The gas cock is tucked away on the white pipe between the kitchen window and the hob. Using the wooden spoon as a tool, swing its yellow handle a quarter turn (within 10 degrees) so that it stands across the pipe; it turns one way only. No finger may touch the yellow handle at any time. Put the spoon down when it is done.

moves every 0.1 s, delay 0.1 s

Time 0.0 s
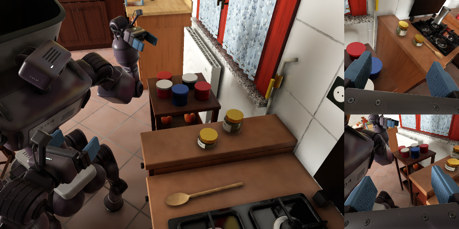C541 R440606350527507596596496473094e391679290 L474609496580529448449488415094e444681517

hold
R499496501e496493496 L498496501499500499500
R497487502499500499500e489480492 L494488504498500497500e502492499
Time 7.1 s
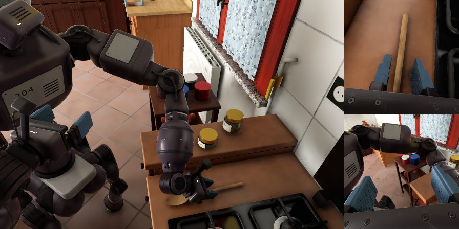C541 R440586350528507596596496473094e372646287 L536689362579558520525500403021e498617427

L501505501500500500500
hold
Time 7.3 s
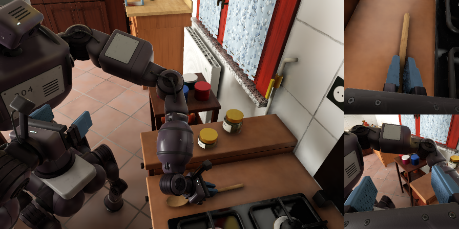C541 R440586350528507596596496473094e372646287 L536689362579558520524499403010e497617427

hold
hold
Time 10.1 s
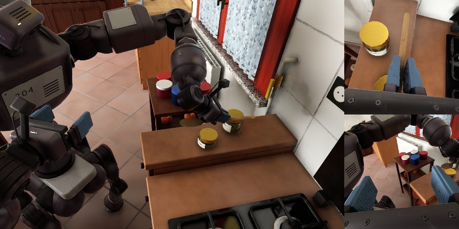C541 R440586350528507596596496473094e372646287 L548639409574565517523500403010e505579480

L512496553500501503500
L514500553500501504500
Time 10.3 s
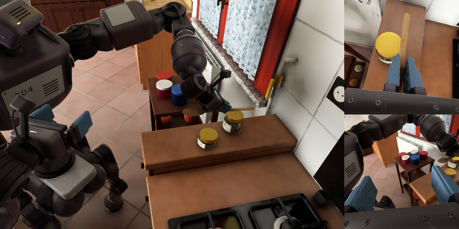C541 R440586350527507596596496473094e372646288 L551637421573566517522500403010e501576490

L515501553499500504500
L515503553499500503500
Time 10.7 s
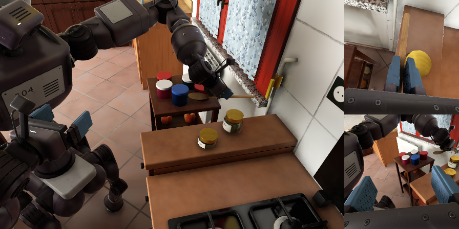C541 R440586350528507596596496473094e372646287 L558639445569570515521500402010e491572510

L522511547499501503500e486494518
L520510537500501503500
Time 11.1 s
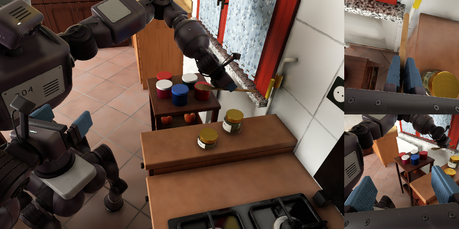C541 R440586350528507596596496473094e372646287 L567643461567573514520500402010e487571515

hold
hold
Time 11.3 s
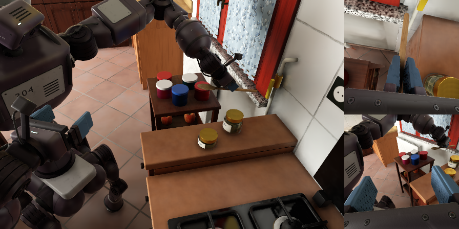C541 R440586350527507596596496473094e372646287 L567644462567573513520500402010e486571515

L500499500
hold
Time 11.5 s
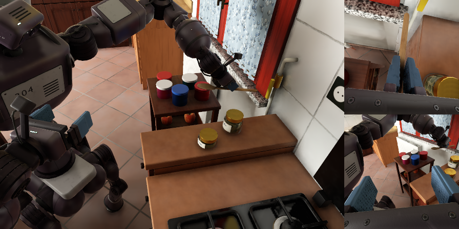C541 R440586350527507596596496473094e372646287 L567643462567573513520500402010e486571515

L506501500
L511502501
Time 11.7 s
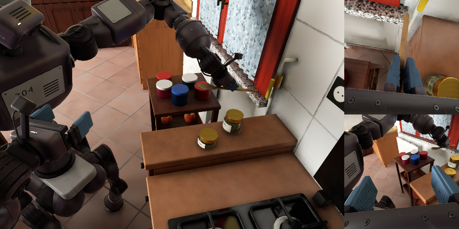C541 R440586350528507596596496473094e372646287 L568643462567573513520500402010e486571515

L518503501
L522503501
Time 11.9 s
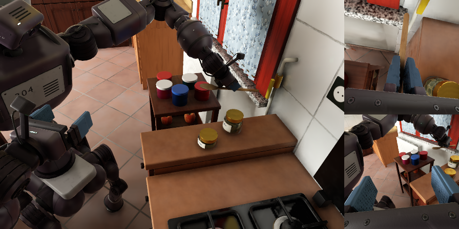C541 R440586350528507596596496473094e372646287 L571644462567573514520500402010e487572514

L522502498501500500500
L518501494
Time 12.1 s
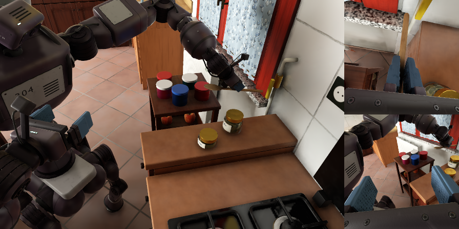C541 R440586350528507596596496473094e372646287 L576645462567573514520500402010e489573512

L512500487
L507500481
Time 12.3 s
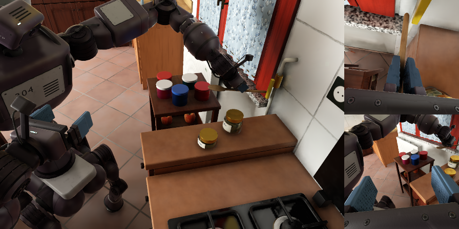C541 R440586350528507596596496473094e372646287 L579645460567573514520501402010e491575509

L505499478
L504498476
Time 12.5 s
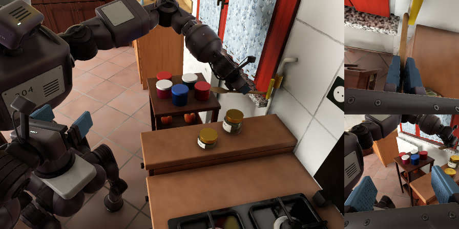C541 R440586350528507596596496473094e372646287 L580645456566573515521501402010e493576507

L504495476e508499485
L504492478
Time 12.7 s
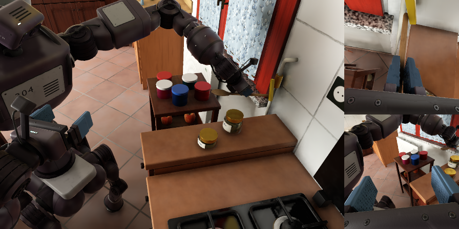C541 R440586350528507596596496473094e372646287 L581644452566573515521501402010e495577504

L504488479499501500500
L504487481
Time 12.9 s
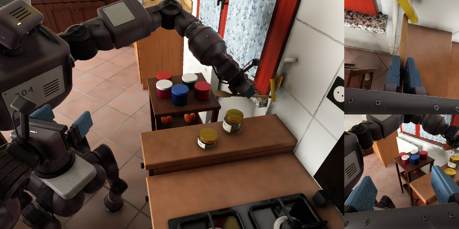C541 R440586350528507596596496473094e372646287 L582643447566574515521501402010e497576500

L504485482
L503481485
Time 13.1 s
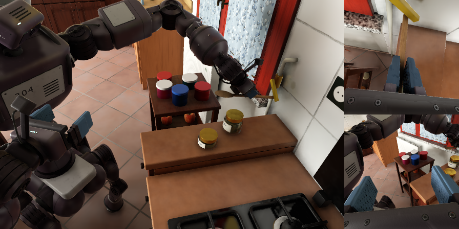C541 R440586350528507596596496473094e372646287 L583640443566574514521501402010e498576498

L502479488
L502480491
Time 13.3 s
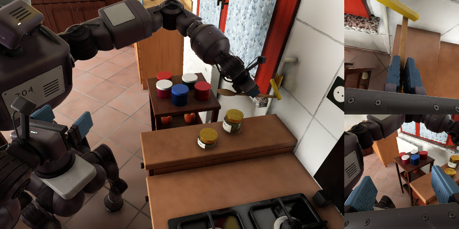C541 R440586350528507596596496473094e372646287 L584636441566574514521500402010e498575496

L502482493
L501486496
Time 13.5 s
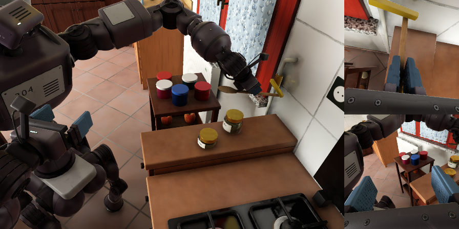C541 R440586350528507596596496473094e372646287 L584632439566574514521500402010e499574496

L500492499
L498497500
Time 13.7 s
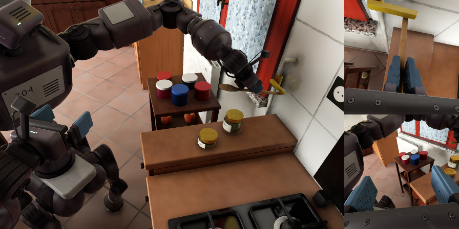C541 R440586350528507596596496473094e372646287 L584629438566574514520500402010e499574495

L491500498500500498500
L482502496
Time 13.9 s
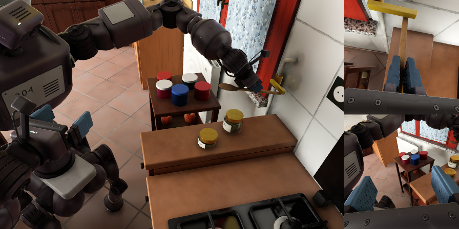C541 R440586350528507596596496473094e372646287 L583629438567573514520500402010e498573496

L476504495
L477506495
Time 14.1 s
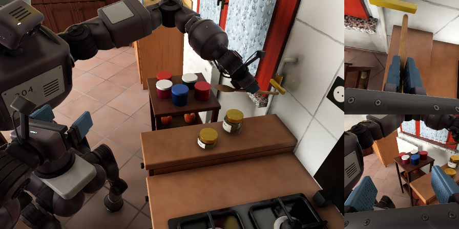C541 R440586350527507596596496473094e372646287 L578630437567573513520500402010e497573498

L486504497
hold
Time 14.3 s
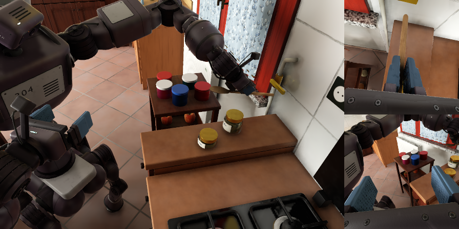C541 R440586350527507596596496473094e372646288 L574631436567573514520500402010e497573499

hold
hold
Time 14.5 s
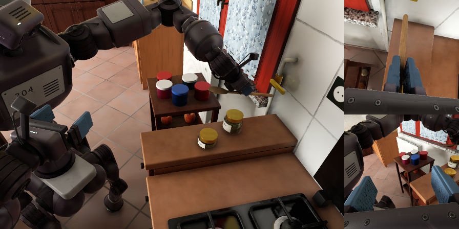C541 R440586350527507596596496473094e372646287 L574631436567573514520500402010e497573499

L497504490
L492508479e507501485
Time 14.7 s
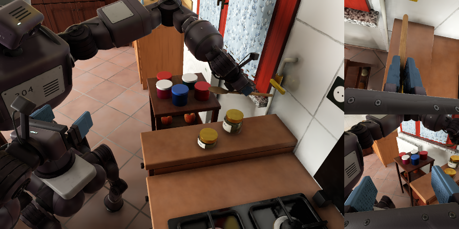C541 R440586350528507596596496473094e372646287 L574631436567573514520500402010e497573499

L488512465501500499500
L485513457501499498500
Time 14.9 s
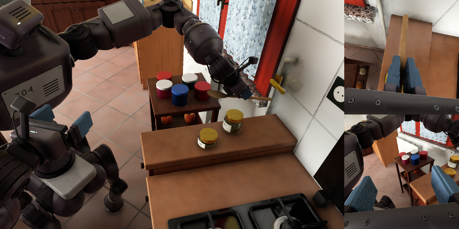C541 R440586350528507596596496473094e372646287 L572633430567573514520500402010e498573496

L482516453501499498500
L482516452500500497500
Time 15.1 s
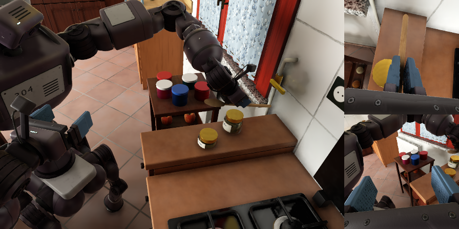C541 R440586350527507596596496473094e372646288 L567637418568571515521501402010e502576487

L482515452500500497500e511511462
L481516453501499497500e510511459
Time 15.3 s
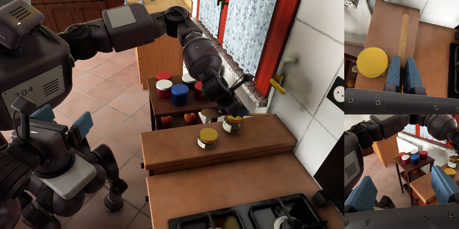C541 R440586350527507596596496473094e372646288 L565640411570570515521500402010e504578483

L481517454501499496500e508513458
L480520455501499496500e506517458
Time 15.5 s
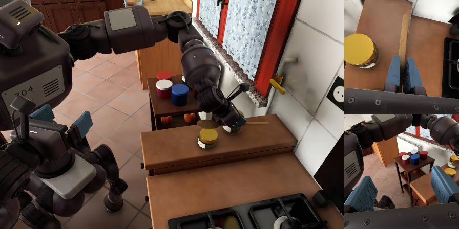C541 R440586350527507596596496473094e372646288 L561643401571568516522500402010e506580474

L479521457501500495500e504518457
L478523458501500495500e501520457
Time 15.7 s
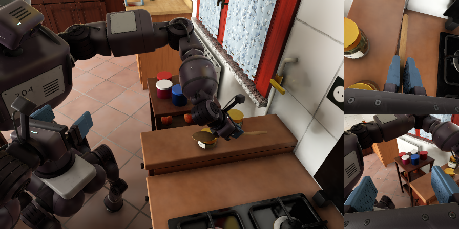C541 R440586350528507596596496473094e372646287 L556647392573566517522500403010e507584465

L479527460501499495500e499522457
L479530463501499495500e496524458
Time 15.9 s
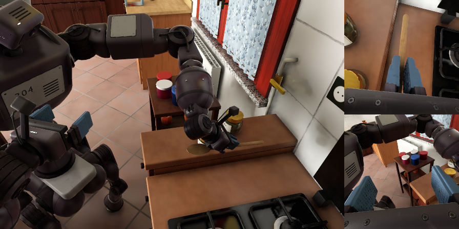C541 R440586350528507596596496473094e372646287 L551654381576562518523500403010e507590452

L478535468501499496500e494527460
L479537471501500496500
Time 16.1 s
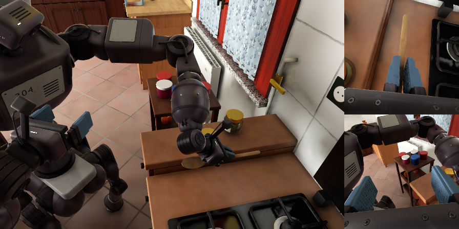C541 R440586350527507596596496473094e372646287 L547659375577560519524500403010e507593447

L479540474501500496500
L480542477501500497500
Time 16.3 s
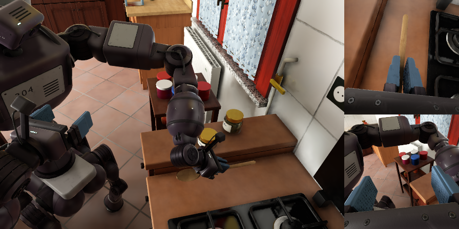C541 R440586350528507596596496473094e372646287 L543667370579558520524500403010e505599440

L482541481500500498500
L485538486500500498500
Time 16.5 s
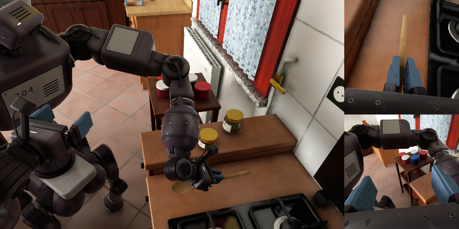C541 R440586350528507596596496473094e372646287 L539676365580556521524501403010e502606433

L491529493
L496519497
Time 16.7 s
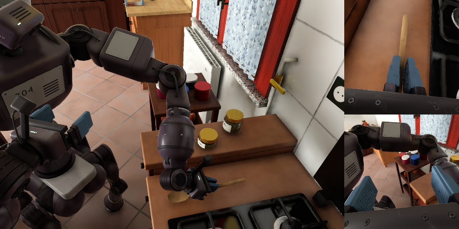C541 R440586350528507596596496473094e372646287 L536684362581555521525500403010e499612428

L500511500
L500508500500500500520
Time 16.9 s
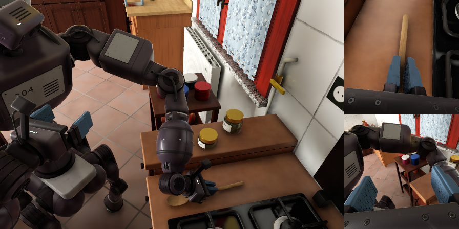C541 R440586350528507596596496473094e372646287 L536687362581555521525500403010e498615426

L500505500
hold
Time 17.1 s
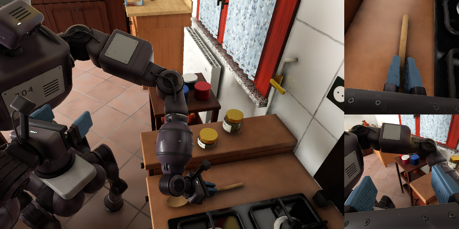C541 R440586350528507596596496473094e372646287 L536688362581555521525500403010e497616426

hold
hold
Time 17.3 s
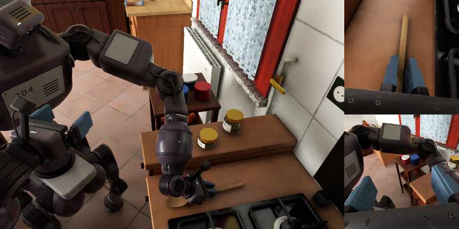C541 R440586350528507596596496473094e372646287 L536689362581555521525500403023e497617426

hold
hold
